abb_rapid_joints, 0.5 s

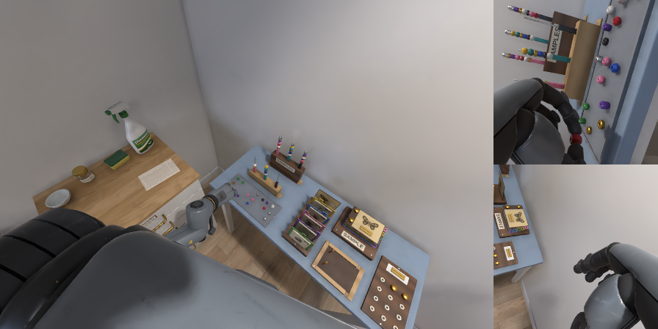R joints 62 138 -79 68 -43 86 112, 254 -680 1362, -26 -12 -96, 93 24 -28, 96, tips 17 -13 122, 29 106 123, 6 107 125, -18 107 121. L joints -27 35 -29 105 -47 -21 31, 423 256 862, 47 39 -79, -77 62 -15, 2, tips 17 -31 108, 25 -57 109, 6 -44 68, -13 -42 61. Torso joints 812. Base. Head 22 53. Camera 120 29 1559, 56 22 -80, 37 -93 0
T_ROB_R: MoveAbsJ [61.7,138.2,-79.0,67.9,-42.9,86.1,112.0], vmax, fine, tool0;
T_ROB_R: g_MoveTo 96.0;
T_ROB_R: Set_thumb [16.8,-12.7,121.9];
T_ROB_R: Set_index [29.1,106.0,123.5];
T_ROB_R: Set_middle [5.6,107.0,124.6];
T_ROB_R: Set_ring [-18.0,106.8,121.1];
T_ROB_L: MoveAbsJ [-26.9,35.4,-28.7,105.4,-47.4,-21.2,31.3], vmax, fine, tool0;
T_ROB_L: g_MoveTo 2.4;
T_ROB_L: Set_thumb [16.8,-31.4,107.6];
T_ROB_L: Set_index [24.8,-56.7,108.9];
T_ROB_L: Set_middle [5.6,-44.0,68.4];
T_ROB_L: Set_ring [-13.3,-41.5,60.7];
Set_torso [812.5];
Set_base [0.0,0.0,0.0];
Set_head [21.9,52.9];

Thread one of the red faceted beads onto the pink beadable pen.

T_ROB_R: MoveAbsJ [61.7,138.1,-79.1,67.8,-42.8,86.2,111.9], vmax, fine, tool0;
T_ROB_R: Set_index [29.1,105.9,123.5];
T_ROB_L: MoveAbsJ [-9.1,31.3,-36.6,94.3,-35.9,-27.2,27.3], vmax, fine, tool0;
T_ROB_L: g_MoveTo 0.0;
T_ROB_L: Set_thumb [18.8,-35.4,106.6];
T_ROB_L: Set_index [24.9,-53.7,107.1];
T_ROB_L: Set_middle [5.6,-44.0,67.7];
T_ROB_L: Set_ring [-13.3,-41.5,60.3];
Set_head [21.8,52.9];
